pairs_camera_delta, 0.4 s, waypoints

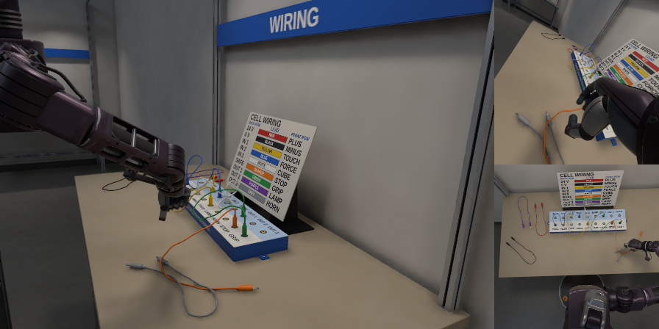R -193 122 856, -20 91 36, 8 -35 93, 12, tips 14 22 90, 14 57 91, 6 37 62, -9 34 55, -18 33 49. Base. Camera 481, 3 -97 -25

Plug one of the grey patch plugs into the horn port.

position x=-39 y=+99 z=+8 rotation rx=-3.2 ry=+1.3 rz=+22.3 grip=+1 thumb thumb_x=+0 thumb_y=-1 thumb_z=+0 index index_x=+0 index_y=+0 index_z=+0 middle middle_x=+0 middle_y=+0 middle_z=-1 ring ring_x=+0 ring_y=+0 ring_z=+0 little little_x=+0 little_y=+0 little_z=+0 | base forward=+0 left=+0 turn_left=+0.0
